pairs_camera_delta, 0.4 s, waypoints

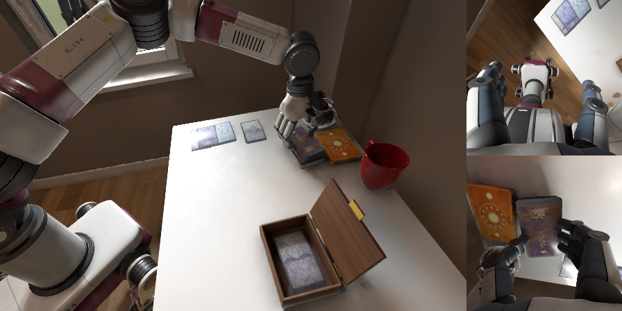R 187 -54 635, 20 67 71, -92 37 -9, 47, tips 0 -34 145, 23 31 147, 0 30 146, -23 30 146. L -309 -277 525, 12 70 70, 78 37 -50, 126, tips 0 76 145, 23 -74 147, 0 -74 147, -23 -74 147. Camera 512, -12 -70 -70

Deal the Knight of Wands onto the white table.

R: position x=-129 y=+56 z=-23 rotation rx=+0.1 ry=+2.6 rz=+6.1 grip=-15 thumb thumb_x=+0 thumb_y=+10 thumb_z=-2 index index_x=+0 index_y=-5 index_z=-1 middle middle_x=+0 middle_y=-4 middle_z=-1 ring ring_x=+0 ring_y=-5 ring_z=-1 | L: position x=+0 y=+0 z=+0
